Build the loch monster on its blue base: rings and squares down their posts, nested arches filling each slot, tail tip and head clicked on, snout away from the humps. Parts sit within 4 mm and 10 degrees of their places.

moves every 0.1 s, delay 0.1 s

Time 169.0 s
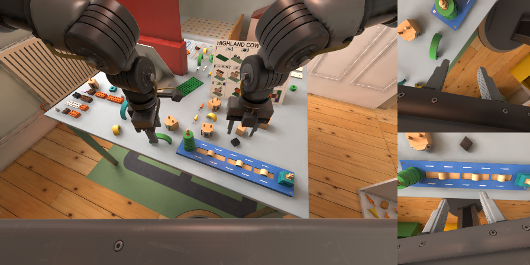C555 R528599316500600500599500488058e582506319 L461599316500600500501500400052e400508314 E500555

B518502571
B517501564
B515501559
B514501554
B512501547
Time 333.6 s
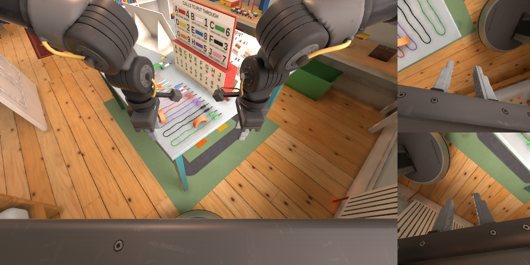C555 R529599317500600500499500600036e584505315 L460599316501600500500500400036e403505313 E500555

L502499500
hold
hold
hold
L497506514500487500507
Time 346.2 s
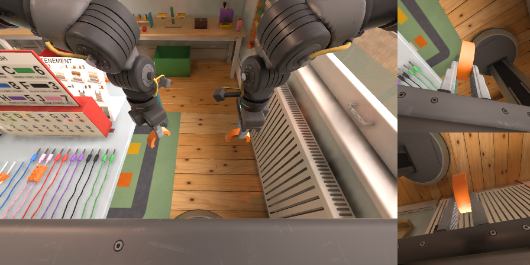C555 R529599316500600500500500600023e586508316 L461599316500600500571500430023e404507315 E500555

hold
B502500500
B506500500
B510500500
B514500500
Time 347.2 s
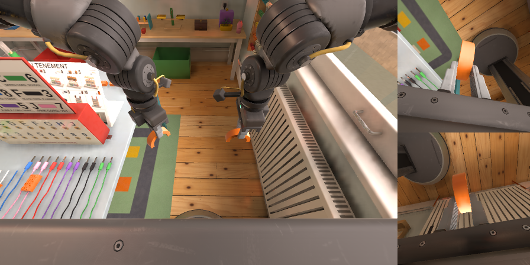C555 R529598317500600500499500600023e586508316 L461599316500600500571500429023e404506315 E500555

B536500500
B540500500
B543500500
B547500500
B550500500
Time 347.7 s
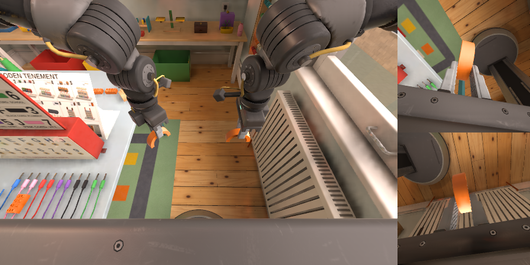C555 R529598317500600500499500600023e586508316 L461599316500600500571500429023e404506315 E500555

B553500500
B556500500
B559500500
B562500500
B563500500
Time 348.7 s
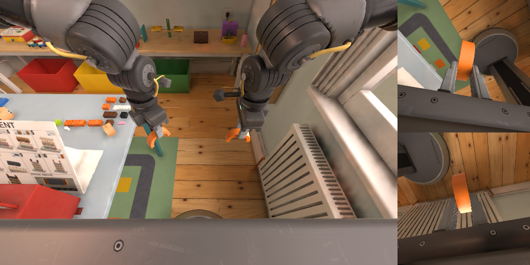C555 R529599316500600500499500600023e586508316 L461599316500600500571500429023e404506315 E500555

B575500499
B576500500
B575500500
B576500500
B577500500
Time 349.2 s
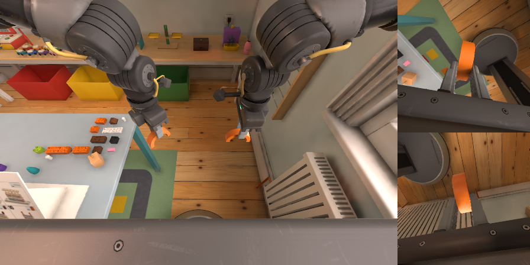C555 R529599316500600500499500600023e586508316 L461599316500600500571500429023e404506315 E500555

B579500500
B578500499
B578500500
B577500500
B576500500
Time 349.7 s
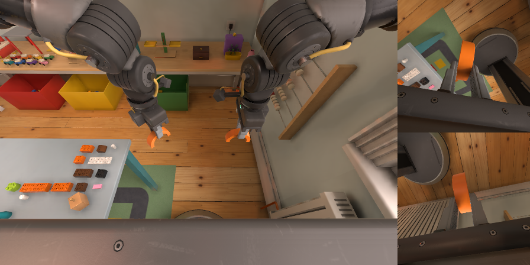C555 R529599316500600500499500600023e586508316 L461599316500600500571500429023e404506315 E500555

B575500499
B574500500
B574500500
B574500500
B571500499
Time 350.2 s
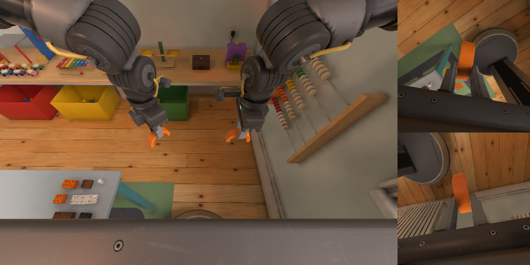C555 R529599316500600500499500600023e586508316 L461599316500600500571500429023e404506315 E500555

B570500500
B568500500
B566500500
B563500500
B561500500
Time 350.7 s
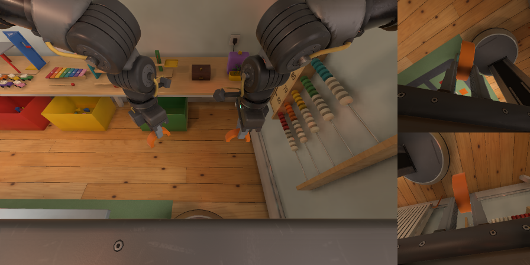C555 R529599316500600500499500600023e586508316 L461599316500600500571500429023e404506315 E500555

B558500500
B555500499
B552500499
B549500500
B546500500
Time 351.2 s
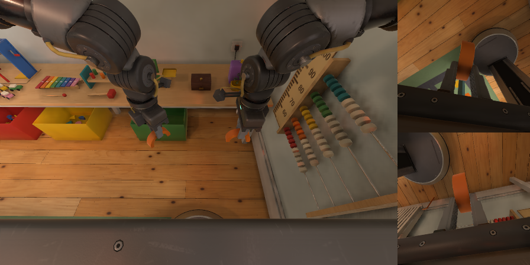C555 R529599316500600500499500600023e586508316 L461599316500600500571500429023e404506315 E500555

B543500500
B540500500
B536500500
B532500500
B528500500
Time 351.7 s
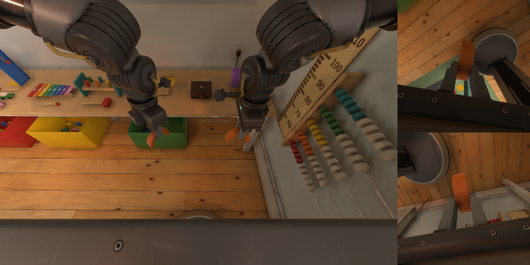C555 R529599316500600500499500600023e586508316 L461599316500600500571500429023e404506315 E500555

B525500500
B521500500
B517500500
B513500500
B508500500
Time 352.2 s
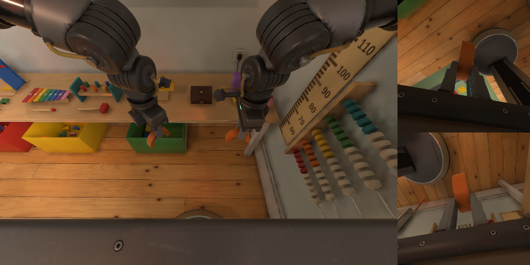C555 R529599316500600500499500600023e586508316 L461599316500600500571500429023e404506314 E500555

B505500500
B502500501
B503500508
B506500517
B510500528
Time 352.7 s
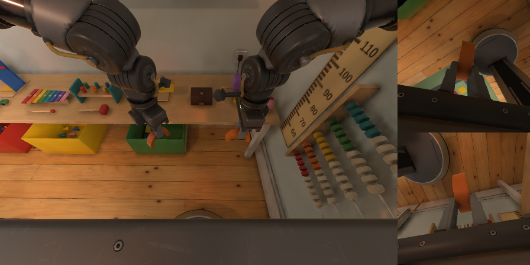C555 R528599317500600500499500600023e586508316 L461599316500600500571500429023e404506315 E500555

B513500537
R498500501 B517501547
L499500500 B520501555
L498500500 B522501561
B524501566
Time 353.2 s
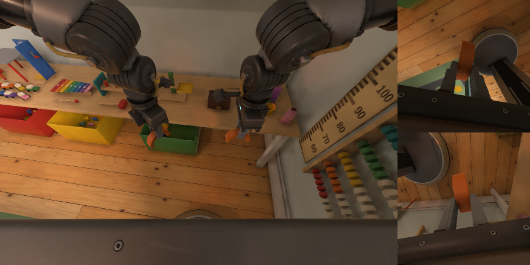C555 R528599317500600500499500600023e583508319 L461599316500600500571500429023e402506314 E500555

B527502573
B528502578
B529502580
R499500500 B530502582
B531502584
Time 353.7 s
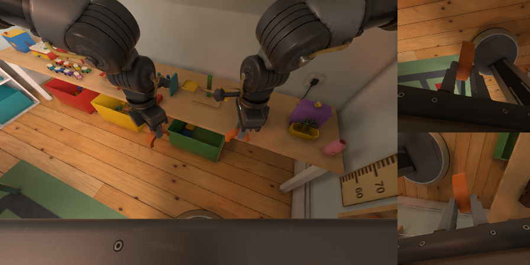C555 R528599316500600500499500600023e586508316 L461599316500600500571500429023e404506315 E500555

R499500500 B530502583
B529502580
B528502577
B527502573
B525502567
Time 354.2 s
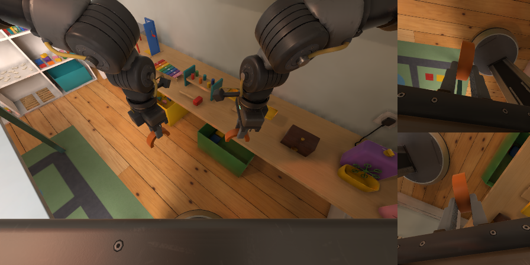C555 R528599317500600500499500600023e586508316 L461599316500600500571500429023e404506315 E500555

B523502561
B520501554
R501499499 B517501545
B514501538
B510501528
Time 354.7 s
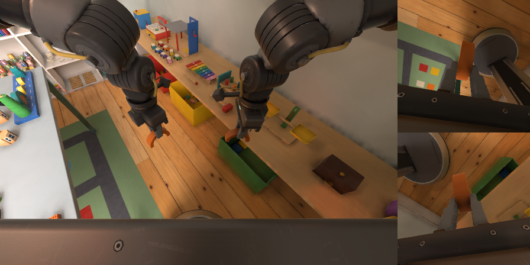C555 R528599316500600500499500600023e586508316 L461599316500600500571500429023e404506314 E500555

B507501518
L501499499 B503501508
R502500499 L502499499
hold
hold
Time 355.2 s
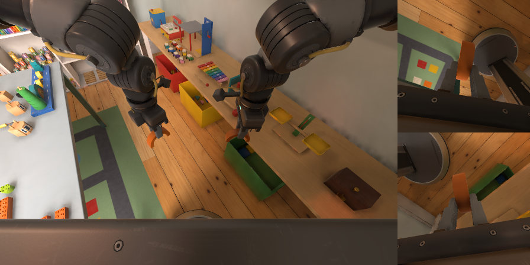C555 R529599316500600500499500600023e586508316 L461599316500600500571500429023e404506315 E500555

hold
R499500500
hold
hold
hold
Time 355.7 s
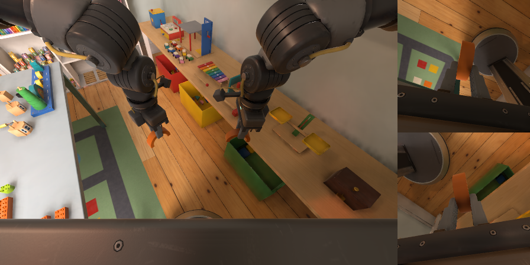C555 R529599316500600500500500600023e586508316 L461599316500600500571500429023e404506315 E500555

hold
hold
B501500501
B504500503
B508500506
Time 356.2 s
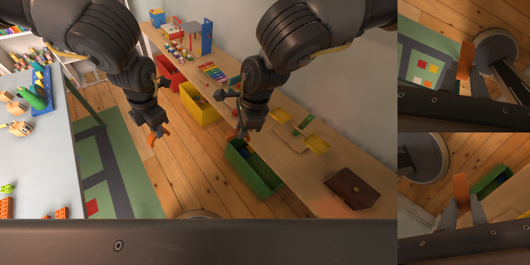C555 R529599316500600500499500600023e586508316 L461599316500600500571500429023e404506315 E500555

B514500509
B519500511
B524500513
B529500517
B534500521
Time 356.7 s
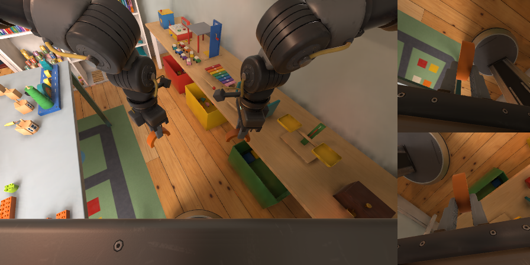C555 R529599316500600500499500600023e587508314 L461599316500600500571500429023e405506314 E500555

B539501526
B543501529
B548501532
R499500501 B552501535
B555502539
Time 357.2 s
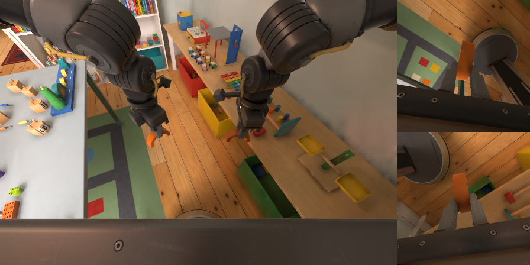C555 R529599317500600500499500600023e586508316 L461599316500600500571500429023e404506315 E500555

L499500500 B559502542
B562502544
B565502546
B568503549
B569503550
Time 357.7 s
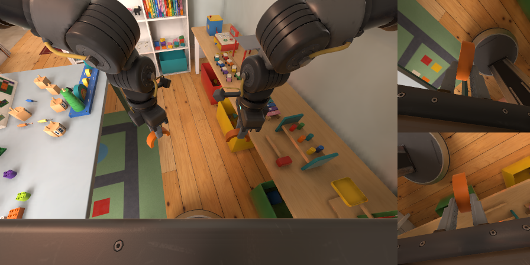C555 R528599317500600500499500600023e587508311 L461599316500600500571500429023e405506313 E500555

B571503551
B574504552
L499500500 B575504553
B575504553
R499500500 B576504553
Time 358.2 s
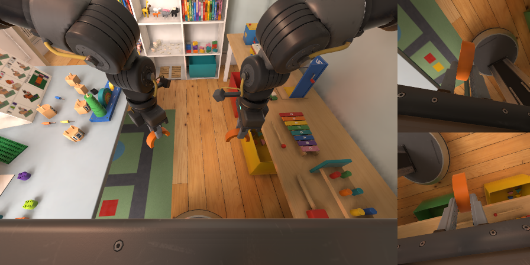C555 R528599316500600500499500600023e586508316 L461599316500600500571500429023e404506315 E500555

B576504553
B575504552
B575504553
B574504552
B573504551
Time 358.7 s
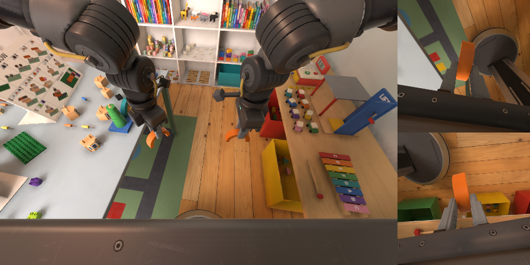C555 R528599316500600500499500600023e586508316 L461599316500600500571500429023e404506314 E500555

B571504549
B570503547
B568503546
B565503545
B562503544
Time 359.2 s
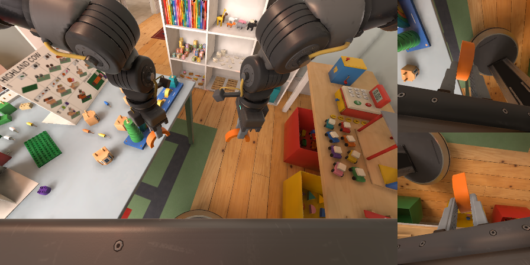C555 R528599316500600500499500600023e588508311 L461599316500600500571500429023e405506313 E500555

B558503539
B554502537
B550502533
B547502531
B543501528
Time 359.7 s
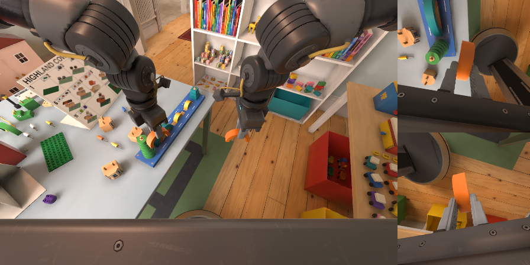C555 R528599316500600500499500600023e587508312 L461599316500600500571500429023e405506313 E500555

L500500500 B538501524
B533501521
B529501519
R501499498 B524501514
B519500510
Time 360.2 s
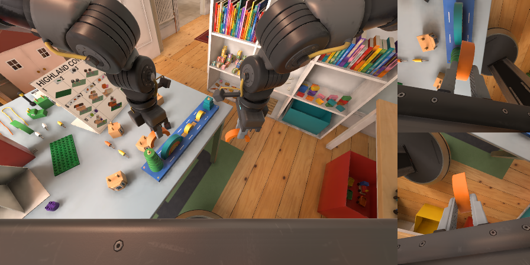C555 R528599316500600500499500600023e587508314 L461599316500600500571500429023e405506314 E500555

L501499499 B514500507
B508500506
hold
hold
hold
